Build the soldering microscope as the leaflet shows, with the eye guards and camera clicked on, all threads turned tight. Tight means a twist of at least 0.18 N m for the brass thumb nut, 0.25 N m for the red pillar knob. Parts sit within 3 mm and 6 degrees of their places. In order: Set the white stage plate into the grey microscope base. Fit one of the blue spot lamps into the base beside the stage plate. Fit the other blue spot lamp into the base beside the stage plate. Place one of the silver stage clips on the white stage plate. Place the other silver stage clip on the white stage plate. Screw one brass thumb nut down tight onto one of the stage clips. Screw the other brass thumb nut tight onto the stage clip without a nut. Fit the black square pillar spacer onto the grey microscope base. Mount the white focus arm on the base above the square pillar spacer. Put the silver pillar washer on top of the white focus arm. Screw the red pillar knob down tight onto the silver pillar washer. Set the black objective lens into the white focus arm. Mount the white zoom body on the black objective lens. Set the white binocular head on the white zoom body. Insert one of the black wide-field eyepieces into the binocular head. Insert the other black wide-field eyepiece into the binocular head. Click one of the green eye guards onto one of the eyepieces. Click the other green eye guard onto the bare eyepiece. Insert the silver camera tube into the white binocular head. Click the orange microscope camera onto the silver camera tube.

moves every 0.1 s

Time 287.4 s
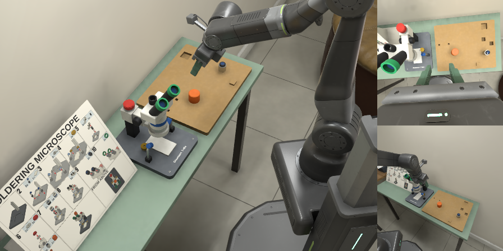C550 R508747515470594516549501587045e587637460

R517522543497500493500
R517522543497500493500
R518522543497501494500
R518521542497501494500
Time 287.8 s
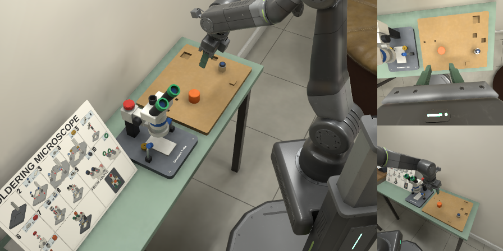C550 R515757534479597511549501587045e576641472

R518521542498500494500
R518521542498500494500
R518521542497500494500
R518521542497500494500
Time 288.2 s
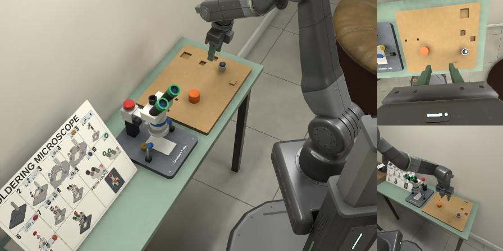C550 R523767553488599506549501587045e568647487

R518521542497500494500
R517523541497500494500
R516526539498500494500
R515532533498500495500
